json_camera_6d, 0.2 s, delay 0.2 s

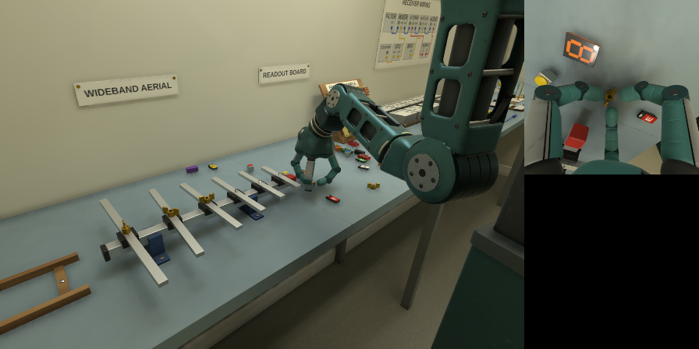R 130 31 761, 0 90 43, 64 33 -69, 26, tips 0 -21 136, 18 11 136, -18 11 136. Base. Camera 368, 0 -90 -44
{"arm": {"position": [0.130, 0.031, 0.761], "rotation": [0.767, -0.273, 0.581, 0.642, 0.332, -0.691], "gripper": 0.026, "thumb": [0.000, -0.021, 0.136], "index": [0.018, 0.011, 0.136], "middle": [-0.018, 0.011, 0.136]}, "base": [0.000, 0.000, 0.000]}

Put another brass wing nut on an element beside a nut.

{"arm": {"position": [0.130, 0.040, 0.766], "rotation": [0.766, -0.274, 0.581, 0.643, 0.334, -0.690], "gripper": 0.026, "thumb": [0.000, -0.021, 0.136], "index": [0.018, 0.010, 0.137], "middle": [-0.019, 0.010, 0.136]}, "base": [0.000, 0.000, 0.000]}
